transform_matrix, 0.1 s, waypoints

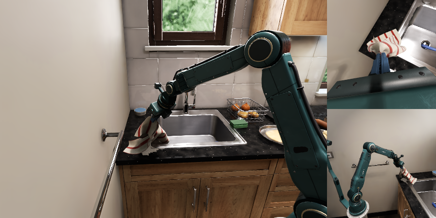R 587 -81 1064, 60 -10 -79, -10 -99 5, 3. Camera 81 430 1404, 61 -70 -38, -75 -66 0
matrix: 0.792 -0.101 0.602 0.587 -0.049 -0.994 -0.102 -0.081 0.608 0.052 -0.792 1.064; gripper: 0.003

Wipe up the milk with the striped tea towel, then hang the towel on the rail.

matrix: 0.647 0.181 0.740 0.554 0.292 -0.956 -0.021 -0.046 0.704 0.229 -0.672 1.148; gripper: 0.000
